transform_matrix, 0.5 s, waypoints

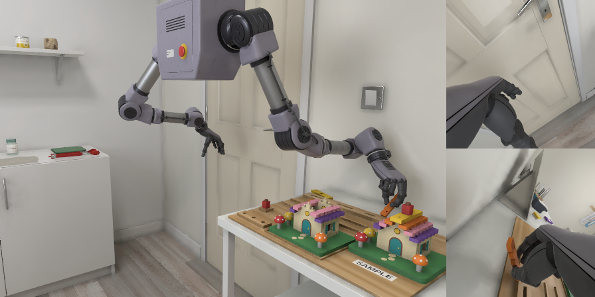R 440 -480 864, -10 -4 -99, -24 -97 6, 15, tips 15 32 124, 22 63 125, 5 60 124, -12 42 57, -27 39 52. L 331 386 892, 0 1 -100, -100 0 0, 96, tips 15 12 123, 26 -105 124, 5 -106 125, -16 -106 122, -40 -102 103. Base. Camera -635 -1008 1237, 58 79 -18, 81 -59 1
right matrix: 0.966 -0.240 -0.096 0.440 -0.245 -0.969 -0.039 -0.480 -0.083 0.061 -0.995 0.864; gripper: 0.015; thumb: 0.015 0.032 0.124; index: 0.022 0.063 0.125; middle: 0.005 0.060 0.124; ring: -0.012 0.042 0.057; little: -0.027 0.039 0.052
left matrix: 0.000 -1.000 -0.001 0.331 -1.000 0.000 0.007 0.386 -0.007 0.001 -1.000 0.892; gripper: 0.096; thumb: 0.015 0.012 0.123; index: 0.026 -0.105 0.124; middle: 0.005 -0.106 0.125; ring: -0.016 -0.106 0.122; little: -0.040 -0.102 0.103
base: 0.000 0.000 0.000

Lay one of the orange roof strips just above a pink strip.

right matrix: 0.987 -0.151 -0.058 0.302 -0.154 -0.987 -0.041 -0.445 -0.051 0.049 -0.997 0.913; gripper: 0.001; thumb: 0.016 0.040 0.122; index: 0.022 0.058 0.124; middle: 0.005 0.059 0.124; ring: -0.012 0.042 0.056; little: -0.027 0.040 0.051
left matrix: 0.000 -1.000 -0.002 0.329 -1.000 0.000 0.008 0.387 -0.008 0.002 -1.000 0.892
